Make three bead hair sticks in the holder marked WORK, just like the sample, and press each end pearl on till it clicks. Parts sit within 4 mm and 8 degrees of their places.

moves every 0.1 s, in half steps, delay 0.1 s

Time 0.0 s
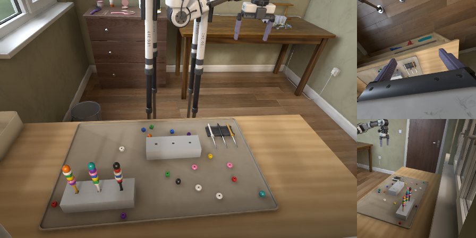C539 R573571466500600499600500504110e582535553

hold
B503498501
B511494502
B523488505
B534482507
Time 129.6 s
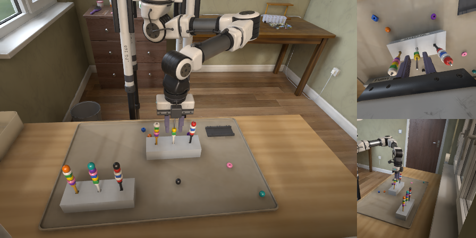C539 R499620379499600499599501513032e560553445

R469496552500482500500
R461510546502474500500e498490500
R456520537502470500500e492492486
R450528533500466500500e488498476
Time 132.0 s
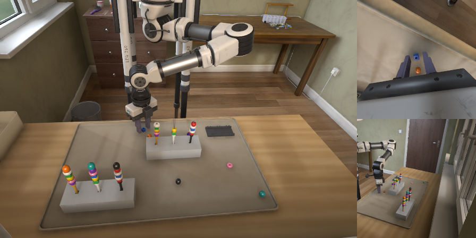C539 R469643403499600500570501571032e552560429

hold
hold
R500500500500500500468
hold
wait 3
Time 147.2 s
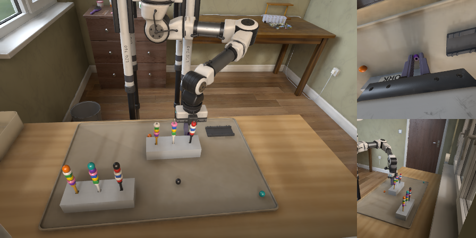C539 R514644399499600499599501513015e568566469

R498464498
R494442492e496464494
R490424486e494458488
R486412480e494456486
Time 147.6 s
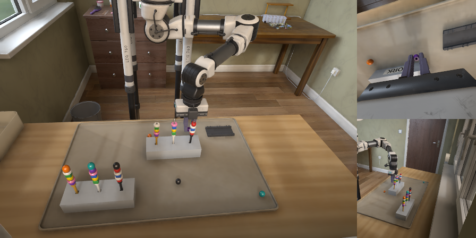C539 R513635398499600499599501513015e567561468

R482410474e492456480
R476412468e486456466
R470414462e483460456
R467420456e479464448
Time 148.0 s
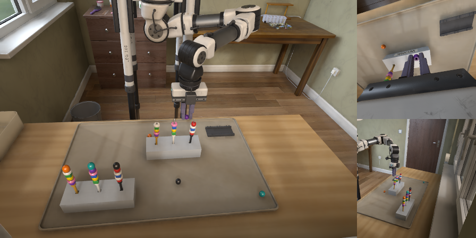C539 R509615392500600499599501513015e565552464

R465430452e477466446
R467444452e475468448
R470458458
R478478470
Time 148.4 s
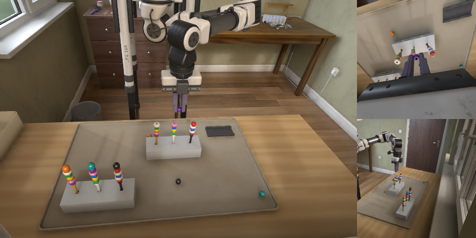C539 R502601382499600500599501512015e560544452

R486492482
R494500490
hold
hold
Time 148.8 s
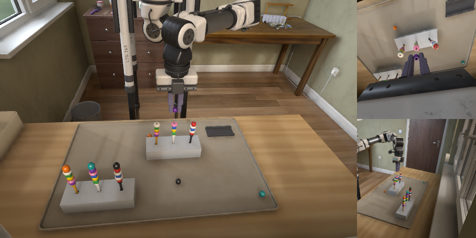C539 R499599378499600500599501513015e557543447

hold
R500514504
R500528506
R500534504
R502530502
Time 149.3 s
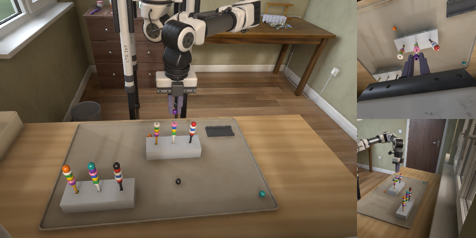C539 R499602379499600500599501512015e558544447

R500524500
R500520500e502504500
R502516498e500502498
R502514494e500502498
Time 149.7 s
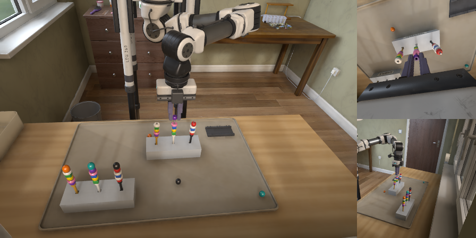C539 R499608379499600500599501513015e559547446

R502516492
R504514492
R504510494
R502506496500500500517
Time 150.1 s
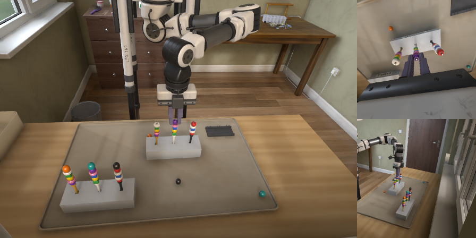C539 R500611378499600500599501513015e558548445

R500502498
hold
hold
hold
